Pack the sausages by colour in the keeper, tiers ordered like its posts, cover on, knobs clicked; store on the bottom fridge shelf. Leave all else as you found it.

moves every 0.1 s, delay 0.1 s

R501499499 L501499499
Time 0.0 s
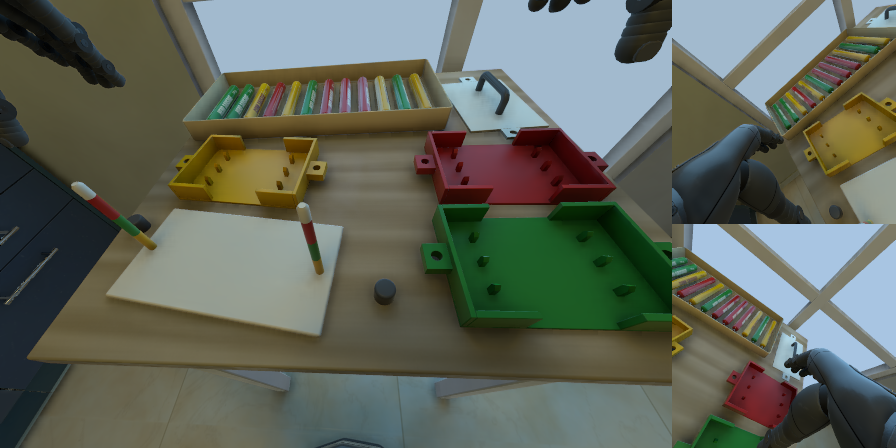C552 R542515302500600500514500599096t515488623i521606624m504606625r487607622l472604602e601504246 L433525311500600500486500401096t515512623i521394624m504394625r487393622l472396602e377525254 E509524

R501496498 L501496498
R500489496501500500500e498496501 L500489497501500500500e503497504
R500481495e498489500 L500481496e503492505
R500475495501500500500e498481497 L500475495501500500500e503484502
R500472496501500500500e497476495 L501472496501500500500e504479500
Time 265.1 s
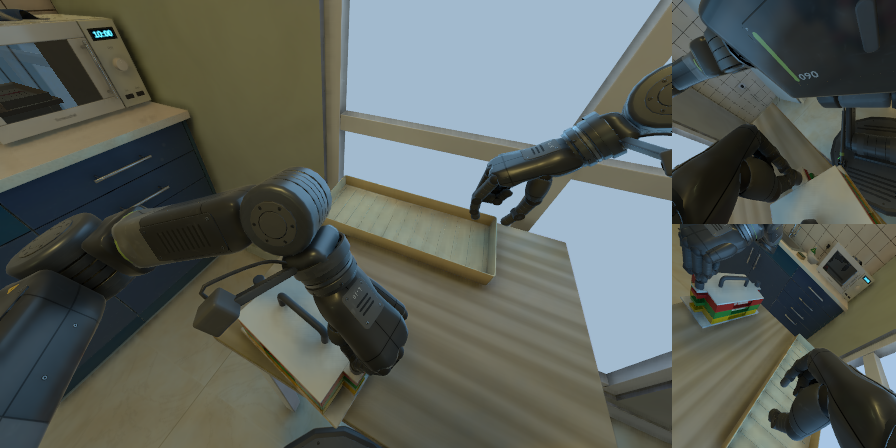C545 R571573328500600500405500532020t515523624i515571625m506543574r490540566l478539559e631543259 L510589275502600500421501562000t514462625i518454624m506456569r490459561l478460556e419567299 E497535

L496506499t501481493i500514494m500500499
L497494499t502480493i500515493r500500499
L498479500t502491498i499502499
L499470499t503492498m500500501r500500501l501500501
L499472498t502496499i499499500m500500503r500500503l501500502
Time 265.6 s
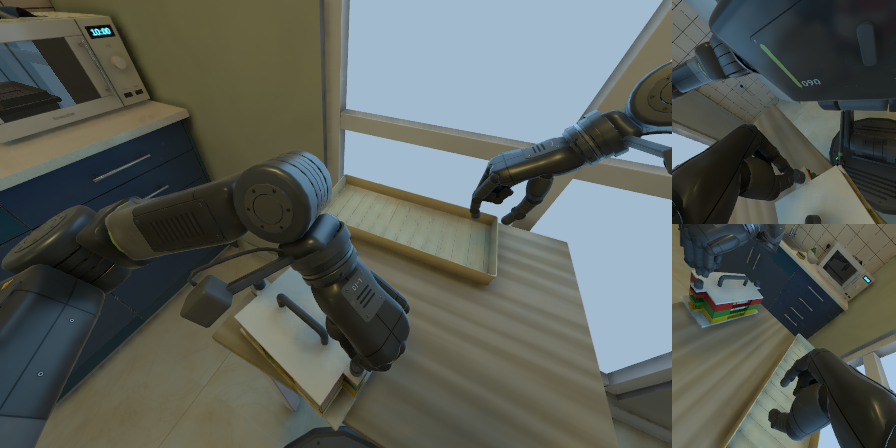C545 R570573327500600500405500532020t515523624i515571625m506543574r490541566l478539559e631543258 L509585275500600500422500562000t513461625i518452625m506456568r490459560l478460555e420564299 E497535

L499482498t505476490i504521490m500500501r500500501l500500501
L499492499t505475489i505523489m500500499r500500499l500500499
Lt505475489i505523489m500500497r500500497l500500498
Lt506474489i505524488m500500497l500499498
Lt506478491i504520490m500500497r499500497l501499498
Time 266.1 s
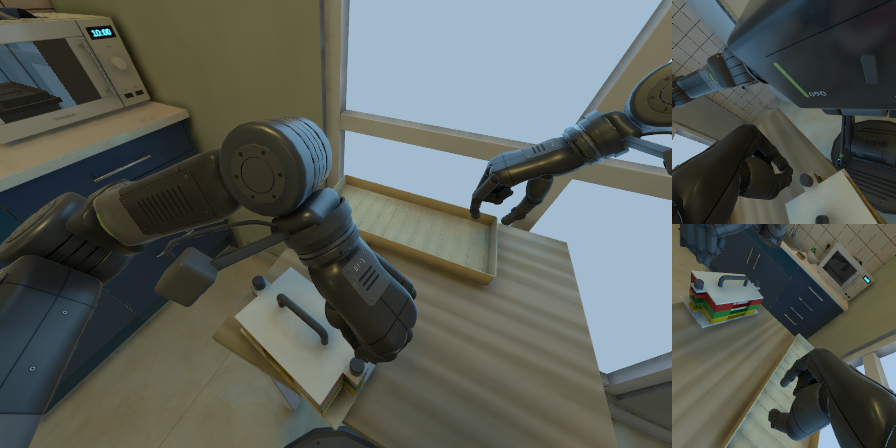C545 R570573328500600500405500532020t515523624i515571625m506543574r490541566l478539559e631543258 L509577275500600500422500562000t511458624i517451625m506456568r490459561l479460555e421560300 E497535

Lt505483493i503511495m500500499l500500498
Lt502502500i500488502m499499512r500502503l501501500
Lt502536503i498459502m498480539r499498527l502504514
Lt501567494i502431491m497439547r496466554l500489542
Lt501573483i503432480m498422529r497417544l494448548
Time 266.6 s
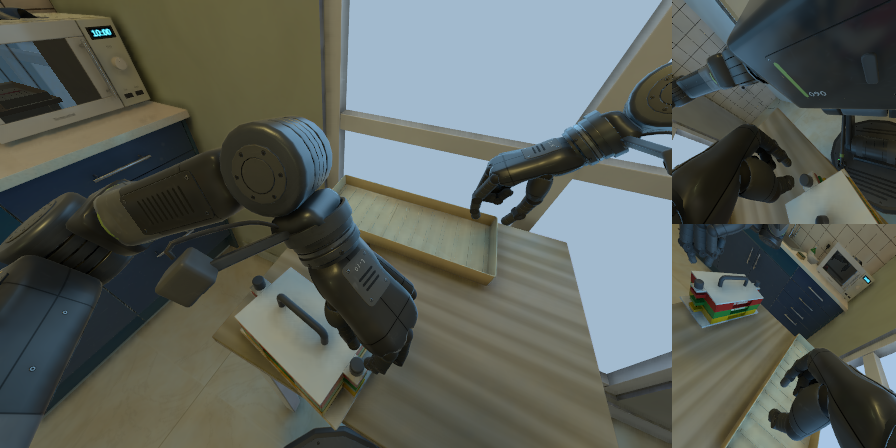C545 R570573328500600500405500532020t515523624i515571625m506543574r490541566l478539559e631543258 L509577275500600500422500562003t512463625i518437628m506455582r490462566l479462556e422560300 E497535

Lt500545483i504455479r498419520l489413515
Lt500522486i501483488m501472495r501447495l492430492
Lt501507493m501486494r501483493l497466482
Li500501499r500490494l500491492
Lt503501498l500496495
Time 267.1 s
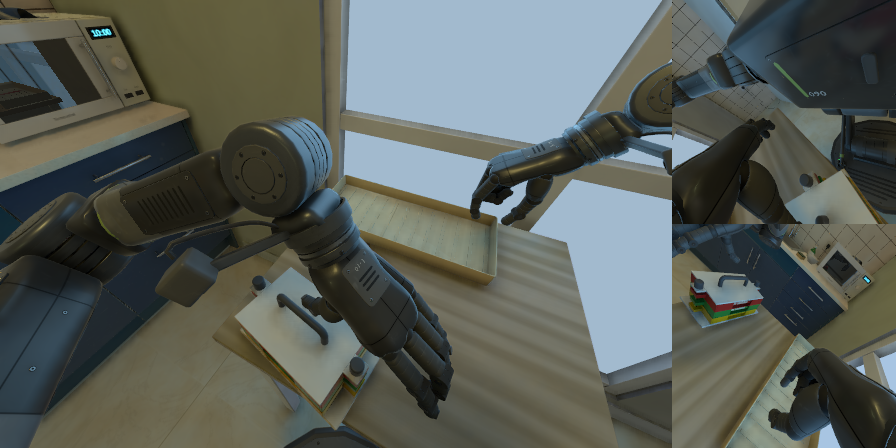C545 R570573328500600500405500532020t515523624i515571625m506543574r490541566l478539559e631543258 L509577275500600500422500562096t514537607i521369608m504373610r487375608l470379588e422560300 E497535

L498501504499500501500t501500499i500501499l499497496
L495503513497500502500
L492505524495499504500e497502499
L489506534493499506500
L488508542492499507500
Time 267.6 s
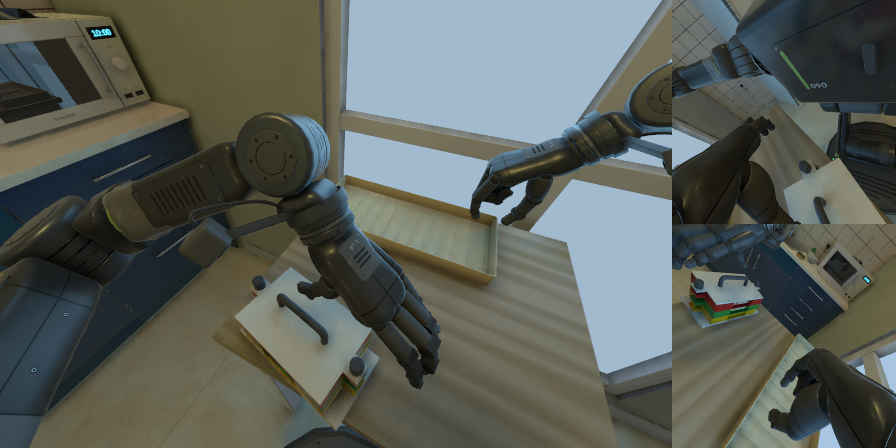C545 R570573328500600500405500532020t515523624i515571625m506543574r490541566l478539559e631543258 L507579282496600494421500561096t515537606i522370607m504370608r487369604l470377586e421561299 E497535

L487509544491499507500
L487509544491499507500
L487509543491499507500
L489508537493500506500e515496504
L491506528495500505500e513492504
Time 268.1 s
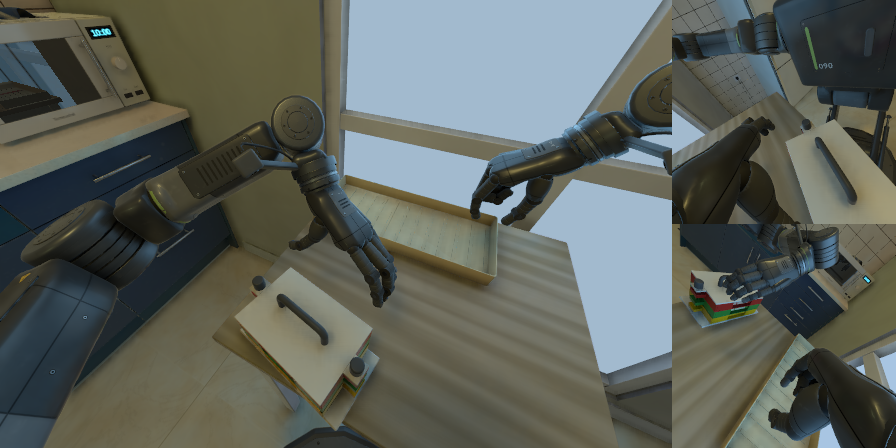C545 R570573327500600500405500532020t515523624i515571625m506543574r490541566l478539559e631543258 L500584306484596476420501560096t515537606i522370607m504370608r487369604l470377586e425563300 E497535

L494503516497500503500e508491502
L497501506
hold
hold
hold
L502510498e499500500
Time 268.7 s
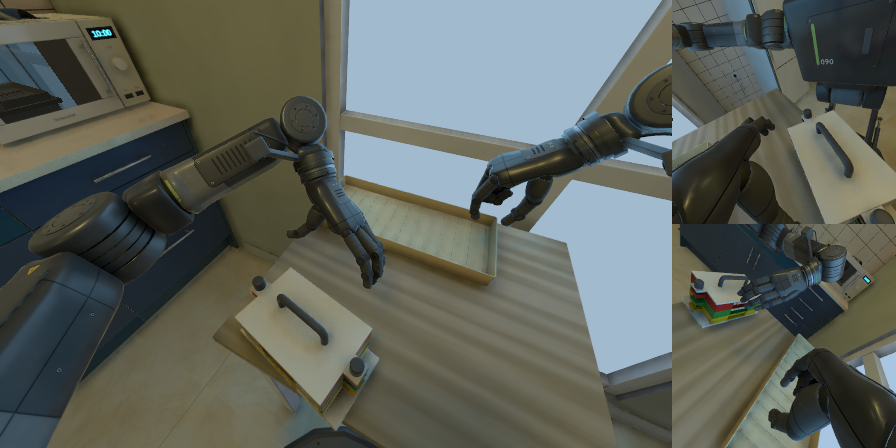C545 R570573327500600500405500532020t515523624i515571625m506543574r490541566l478539559e631543258 L498586312480594472420501560096t515537606i522370607m504370608r487369604l470377586e428560301 E497535

L504521496e498501500
L505531495500499501500e500508500
L506536494
L506539493
L506538493501500500500
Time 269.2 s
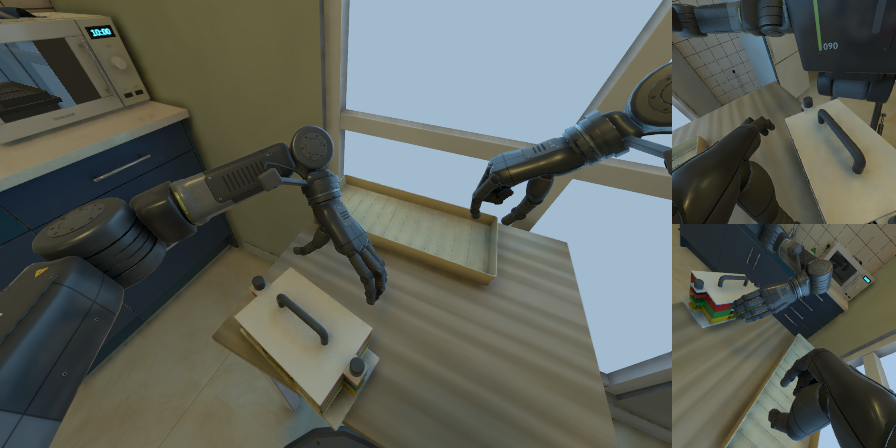C545 R570573327500600500405500532020t515523624i515571625m506543574r490541566l478539559e631543258 L500598310479594472419500559096t515537606i522370607m504370608r487369604l470377586e428564301 E497535

L503533493
L500525492
L496517491
L493511490
L491506490500498500500
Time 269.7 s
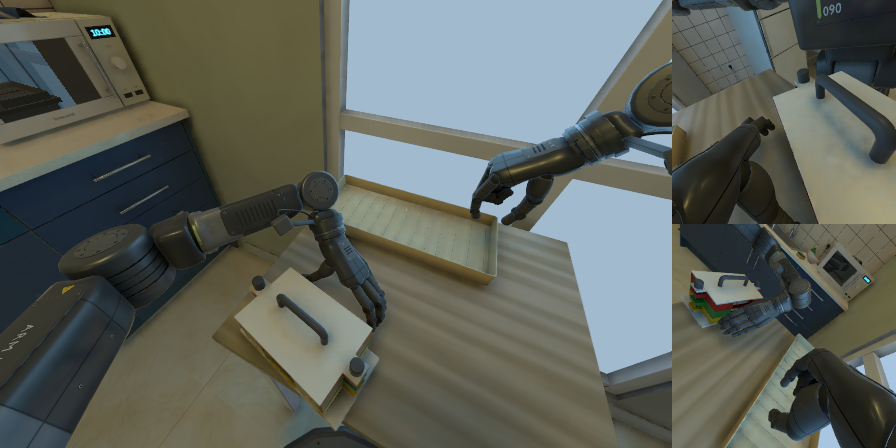C545 R570573327500600500405500532020t515523624i515571625m506543574r490541566l478539559e631543258 L501614306479594473420499559096t515537606i522370607m504370608r487369604l470377586e427573299 E497535

L490503491500496500500
L489501491500495500500
L488500490500494500500
L486501488500493500500t507500501
L485501487499492499500t510500501
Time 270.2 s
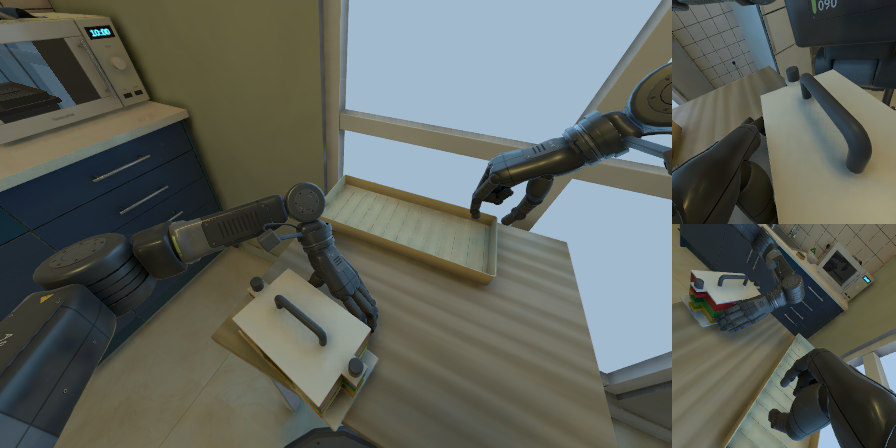C545 R570573327500600500405500532020t515523624i515571625m506543574r490541566l478539559e631543258 L497616302480594472416498554096t506536605i520370607m504370608r487369604l470377586e419575296 E497535

L486501487499492499500t512500502i502500501
L487501487499492499500t513500501
L488501488499493499500t514500501i503501501
L490501489499495499500t515500501
Lt515499501i504501501
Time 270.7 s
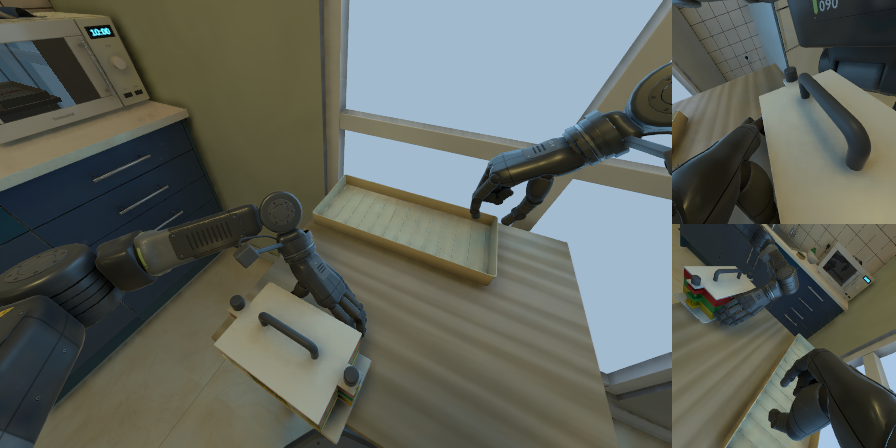C545 R570573327500600500405500532020t515523624i515571625m506543574r490541566l478539559e631543257 L491616298484594470410499544096t510536605i519370607m504370608r487369604l470377586e409576292 E497535

L497500495500498500500t513499501
Lt512499501i505501501
hold
hold
Lt509498501
